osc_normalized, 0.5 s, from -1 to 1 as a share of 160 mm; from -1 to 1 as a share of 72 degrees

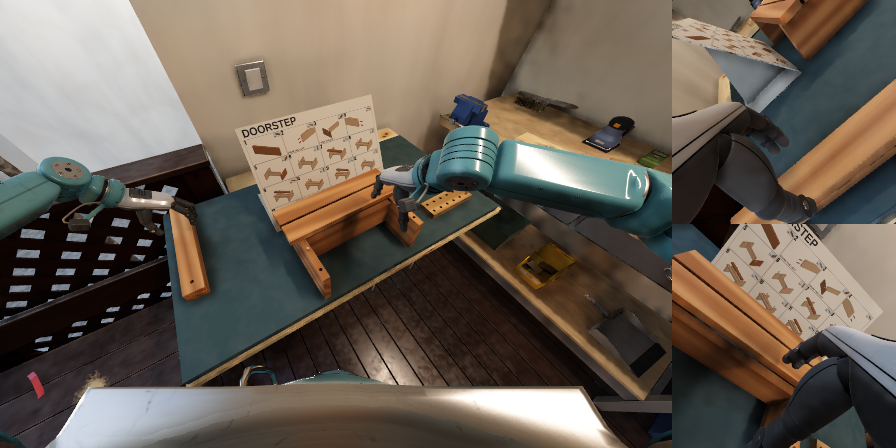R 462 -121 202, 1 0 -100, 91 42 1, 96, tips 15 -12 123, 21 102 126, 4 106 126. L 494 440 97, 0 0 -100, -50 87 0, 66, tips 15 -6 124, 21 -87 126, 4 -87 125. Base. Head 0 52. Camera 113 0 582, 62 0 -78, 0 -100 0

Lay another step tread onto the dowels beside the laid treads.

[0.000, 0.000, 0.000, 0.000, 0.000, 0.000, -1.00, 0.000, 0.000, 0.000, 0.000, 0.000, 0.000, 0.000, 0.000, 0.000, 0.003, 0.007, -0.215, 0.005, -0.007, 0.000, -0.38, 0.000, 0.000, 0.000, 0.000, 0.000, 0.000, 0.000, 0.000, 0.000, 0.000, 0.000, 0.000, 0.000, 0.000]
